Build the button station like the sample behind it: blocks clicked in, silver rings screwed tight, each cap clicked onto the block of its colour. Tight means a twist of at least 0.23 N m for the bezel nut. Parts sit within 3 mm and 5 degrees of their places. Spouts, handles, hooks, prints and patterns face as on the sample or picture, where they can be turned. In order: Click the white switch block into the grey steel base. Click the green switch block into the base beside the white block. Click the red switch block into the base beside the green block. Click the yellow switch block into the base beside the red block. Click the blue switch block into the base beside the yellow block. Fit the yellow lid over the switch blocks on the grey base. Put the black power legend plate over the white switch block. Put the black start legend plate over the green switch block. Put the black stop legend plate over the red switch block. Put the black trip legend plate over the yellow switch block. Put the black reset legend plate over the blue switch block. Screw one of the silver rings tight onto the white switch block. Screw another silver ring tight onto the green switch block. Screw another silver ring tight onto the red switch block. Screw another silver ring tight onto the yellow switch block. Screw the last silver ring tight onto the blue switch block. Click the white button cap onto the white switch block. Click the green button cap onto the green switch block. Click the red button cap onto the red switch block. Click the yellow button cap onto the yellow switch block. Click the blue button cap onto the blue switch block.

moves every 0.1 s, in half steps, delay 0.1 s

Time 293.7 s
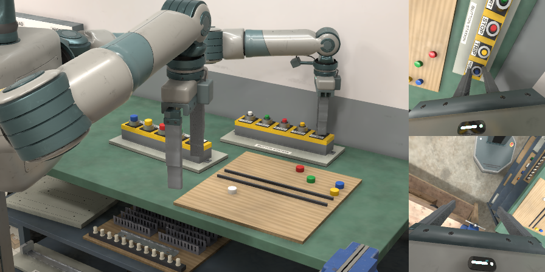C522 R493631524500600500525500597128e448578453 L586689713500600500517500599032e500623715

L496496500500622500500
L496496500500598500500e507496493
L496496500500572500500
L496496500500552500500
L496496500500544500500
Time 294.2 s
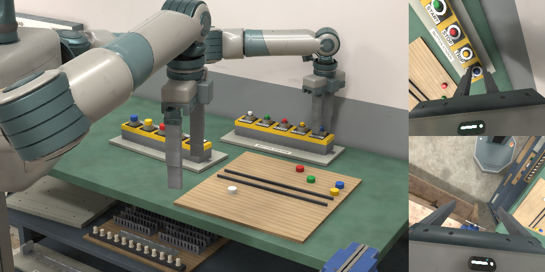C522 R493631524500600500525500597128e448578453 L585689712500600500582500557032e499623715

L496496500500542500500
L496496500500538500500
L496496500500528500500
hold
L498496500
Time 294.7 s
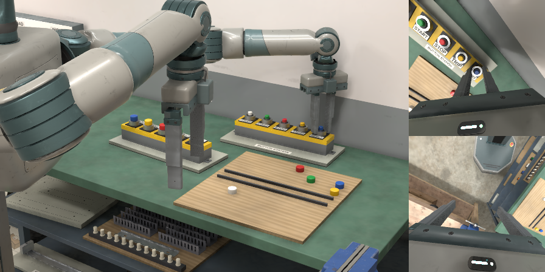C522 R493631524500600500525500597128e448578453 L585689713500600500595500532032e499623715

hold
hold
L498496500502504500500
L498496500502512500500
L498496500502522500500
L498496500500522500500
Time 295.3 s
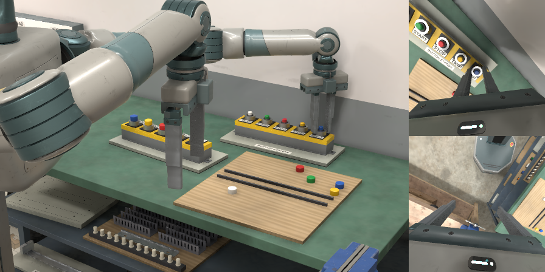C522 R493631524500600500525500597128e448578453 L585689713500600500596500529032e500623715

hold
hold
hold
hold
L498496498500504498510
